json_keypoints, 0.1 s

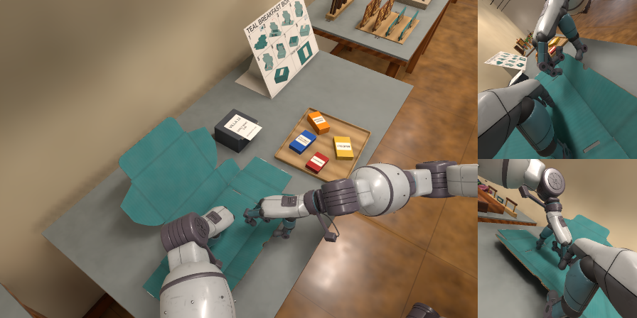R 623 157 53, 21 23 -95, 84 46 30, 34, tips 28 19 137, 24 92 137, 8 54 92. L 718 258 21, 17 2 -99, -12 99 0, 69, tips 20 3 153, 18 -118 154, 9 -54 91. Base. Camera 375 533 942, 42 -45 -79, -73 -68 1
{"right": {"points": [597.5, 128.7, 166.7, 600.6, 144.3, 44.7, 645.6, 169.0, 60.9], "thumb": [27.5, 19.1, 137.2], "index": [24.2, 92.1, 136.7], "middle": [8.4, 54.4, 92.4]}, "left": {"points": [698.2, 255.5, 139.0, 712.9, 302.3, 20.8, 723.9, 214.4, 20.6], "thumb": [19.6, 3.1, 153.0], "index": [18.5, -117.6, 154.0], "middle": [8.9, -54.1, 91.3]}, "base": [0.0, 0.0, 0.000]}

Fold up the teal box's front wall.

{"right": {"points": [608.2, 131.2, 171.8, 633.1, 148.7, 54.3, 664.5, 160.4, 68.3], "thumb": [23.7, 25.7, 136.0], "index": [24.1, 90.1, 136.5], "middle": [8.4, 54.3, 89.2]}, "left": {"points": [699.4, 253.9, 109.6, 711.9, 302.1, -7.7, 720.4, 217.2, -10.6], "thumb": [21.0, 0.5, 153.6], "index": [21.5, -116.0, 154.9], "middle": [8.9, -54.1, 91.4]}, "base": [0.2, 0.1, 0.000]}
